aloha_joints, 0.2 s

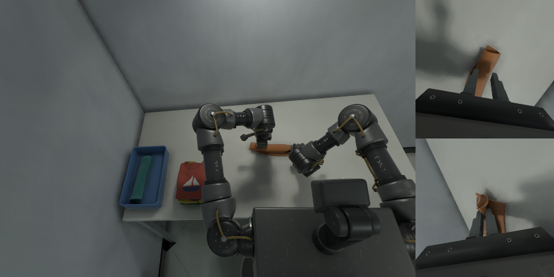R joints 100 -5 -129 116 -77 -54 129, 545 -59 30, 78 7 -63, -63 0 -78, 8. L joints 108 12 -116 99 -64 3 86, 557 106 73, 18 -1 -98, 98 0 18, 28. Torso joints 634. Base. Camera -62 203 1074, 55 14 -83, 5 -99 -14
[1.878, 0.218, -2.032, 1.731, -1.113, 0.053, 1.496, 0.26, 1.737, -0.093, -2.257, 2.030, -1.340, -0.940, 2.247, 0.07, 0.634, 0.000, 0.000, 0.000]

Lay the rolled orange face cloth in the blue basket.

[1.859, 0.180, -2.044, 1.548, -1.143, 0.255, 1.363, 0.26, 1.737, -0.094, -2.259, 2.030, -1.343, -0.942, 2.251, 0.04, 0.634, 0.000, 0.000, 0.000]
